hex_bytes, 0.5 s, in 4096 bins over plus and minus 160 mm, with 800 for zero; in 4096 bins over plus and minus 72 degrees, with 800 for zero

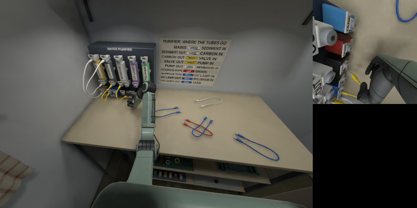R -223 532 639, -89 16 43, 12 99 -12, 16, tips 22 32 128, 23 81 131, 8 52 89, -14 49 80. Base. Head -84 43. Camera 626, 0 68 73, 100 0 0

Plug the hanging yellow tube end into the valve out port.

85C7FB82D7FF7EC80ADB2800800800800800800800800800800800800800800800800800
